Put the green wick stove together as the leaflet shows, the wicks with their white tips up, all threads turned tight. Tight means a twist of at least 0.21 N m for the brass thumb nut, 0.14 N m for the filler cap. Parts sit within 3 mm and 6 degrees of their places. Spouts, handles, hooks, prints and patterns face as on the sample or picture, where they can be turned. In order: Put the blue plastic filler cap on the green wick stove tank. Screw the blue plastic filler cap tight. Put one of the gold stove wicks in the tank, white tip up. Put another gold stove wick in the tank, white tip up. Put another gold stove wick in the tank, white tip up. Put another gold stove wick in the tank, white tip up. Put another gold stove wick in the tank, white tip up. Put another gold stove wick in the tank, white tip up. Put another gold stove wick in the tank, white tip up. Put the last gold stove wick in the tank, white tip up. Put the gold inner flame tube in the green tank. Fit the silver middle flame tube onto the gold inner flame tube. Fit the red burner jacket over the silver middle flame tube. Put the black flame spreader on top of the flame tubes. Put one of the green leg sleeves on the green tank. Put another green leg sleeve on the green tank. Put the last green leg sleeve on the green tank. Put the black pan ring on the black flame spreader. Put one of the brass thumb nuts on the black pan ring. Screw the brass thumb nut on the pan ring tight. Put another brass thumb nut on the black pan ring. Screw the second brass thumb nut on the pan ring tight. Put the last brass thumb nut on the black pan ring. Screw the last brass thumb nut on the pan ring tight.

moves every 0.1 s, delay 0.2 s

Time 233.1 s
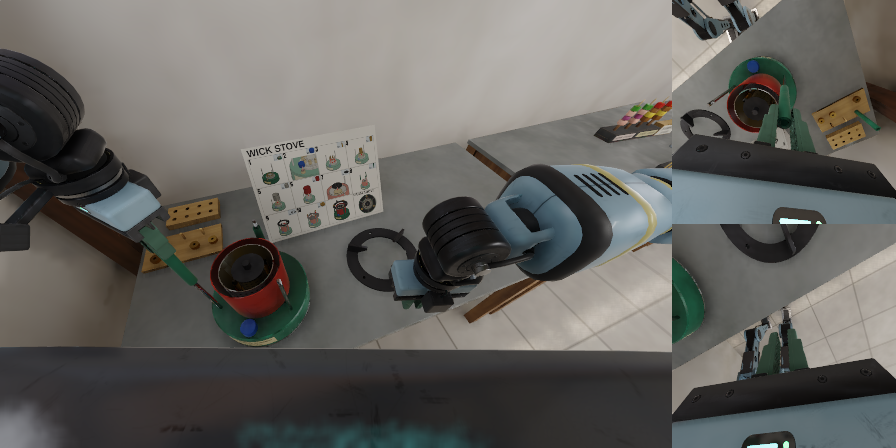C549 R534607291499600501600501505012e612542292 L430575302498600500410498544017e363535269

L501521500
L501533501
L501541501
L502545501501500499500
L502545502
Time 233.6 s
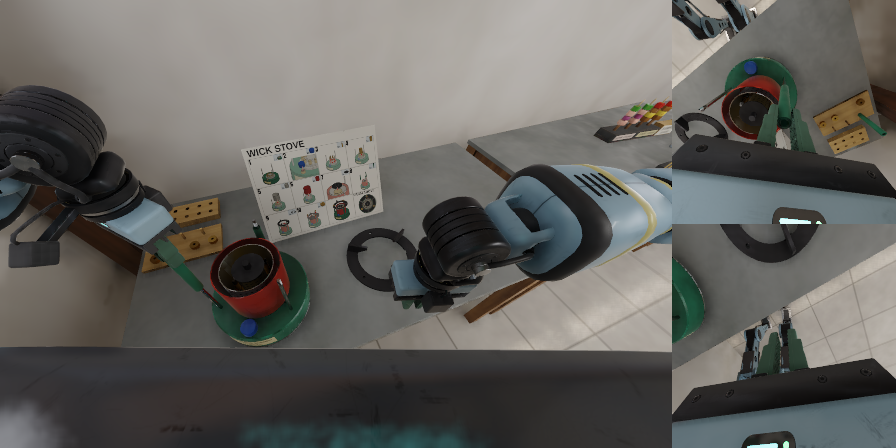C549 R534607291499600501600501505012e612542292 L430584302497600500410498544018e363538268

L503541502
L503532502
L502522502
L502515502
L502511501
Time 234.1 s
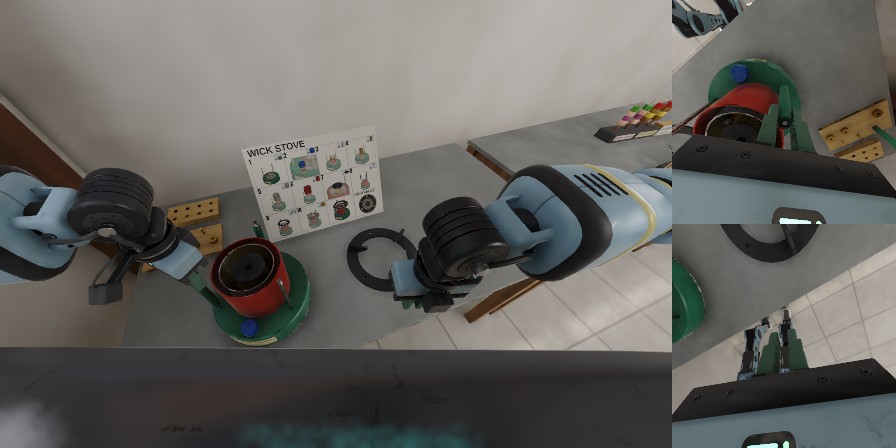C549 R535607291499600501600501505012e612542292 L430605302498600500410498545018e362547267

L501507501
hold
hold
L500500500
hold
